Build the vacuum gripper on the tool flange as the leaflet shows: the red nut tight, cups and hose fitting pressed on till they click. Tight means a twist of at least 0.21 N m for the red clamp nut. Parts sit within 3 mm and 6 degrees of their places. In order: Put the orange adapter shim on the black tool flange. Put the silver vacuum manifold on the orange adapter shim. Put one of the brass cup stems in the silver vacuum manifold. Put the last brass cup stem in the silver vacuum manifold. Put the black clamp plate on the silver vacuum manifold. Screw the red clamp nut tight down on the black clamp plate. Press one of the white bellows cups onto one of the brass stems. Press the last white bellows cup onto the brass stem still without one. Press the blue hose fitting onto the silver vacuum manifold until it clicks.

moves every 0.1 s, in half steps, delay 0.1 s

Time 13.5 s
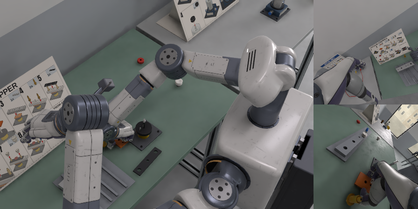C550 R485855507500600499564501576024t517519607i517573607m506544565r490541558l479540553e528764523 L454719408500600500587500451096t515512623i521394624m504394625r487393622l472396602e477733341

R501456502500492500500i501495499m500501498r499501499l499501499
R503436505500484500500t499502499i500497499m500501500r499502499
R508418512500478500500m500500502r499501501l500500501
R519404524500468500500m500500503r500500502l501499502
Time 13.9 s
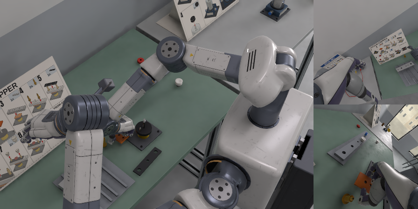C550 R485846507500600499560501580024t517519607i517573608m506545563r490542557l478541551e528757526 L454719408500600500587500451096t515512623i521394624m504394625r487393622l472396602e477733341

R534404539500462500500t500503499e535408563 Le500500500
R551422559500456500500i501496498
R565446574500452500500t500504499i501495498r500501499l500501500
R575470585499450498500m500500498r500501498l500501499
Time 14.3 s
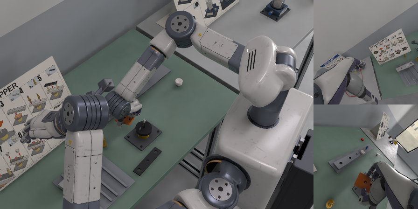C550 R491827515499600499537501593024t517519607i516573608m506545566r490542559l479540553e535740539 L454719408500600500587500451096t515512623i521394624m504394625r487393622l472396602e477733341

R580484589499450498500t500505499i501494498
R581492591499450498500l500500498e623482590
R579498588500450500500m500500499e640510588
R572520578500456500500r500501499e640546574
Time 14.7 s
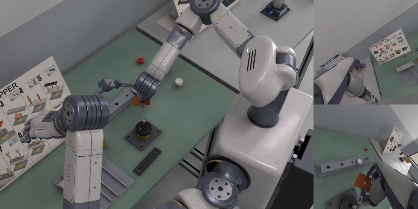C550 R507823533500600498502502600024t517519607i517573607m506545564r490543557l478541552e557731557 L454719408500600500587500451096t515512623i521394624m504394625r487393622l472396602e477733341

R561542565500464500500e622556554
R543566548502470499500e581556530
R524576528501474502500e550556515 Le500498500
R509572513501482502500e523550506
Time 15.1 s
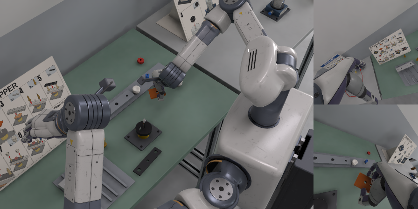C550 R520830546501600498475502597024t517519607i517573607m506545563r490543556l478541551e581741569 L454719408500600500587500451096t515512623i521394624m504394625r487393622l472396602e477733342

R502554504501490502500
R500528500
R500510500t499503499i500496499
R500502500500500500500t499502499i500497499m500500501r500499501l501500501
